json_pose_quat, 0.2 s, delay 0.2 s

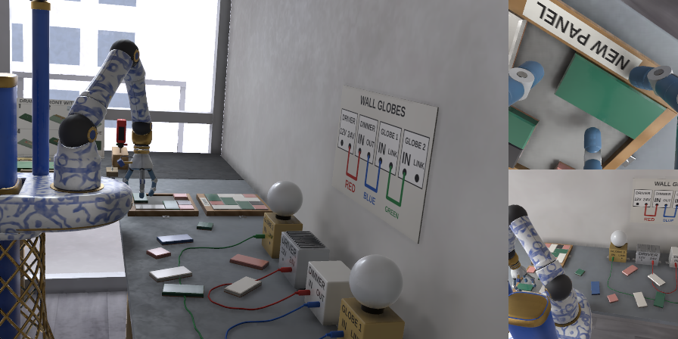R 277 330 42, 0 -16 -99, -1 99 -16, 81, tips 0 -56 147, 39 21 147, -39 22 147. Base. Camera 114 -1829 638, 26 94 -22, 97 -25 8
{"arm": {"position": [0.277, 0.330, 0.042], "rotation": [0.000, 0.004, -0.997, 0.081], "gripper": 0.081, "thumb": [0.000, -0.056, 0.147], "index": [0.039, 0.021, 0.147], "middle": [-0.039, 0.022, 0.147]}, "base": [0.000, 0.000, 0.000]}

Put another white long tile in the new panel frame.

{"arm": {"position": [0.286, 0.318, 0.060], "rotation": [0.001, -0.009, -0.997, 0.081], "gripper": 0.078, "thumb": [0.000, -0.050, 0.147], "index": [0.039, 0.022, 0.147], "middle": [-0.040, 0.023, 0.147]}}
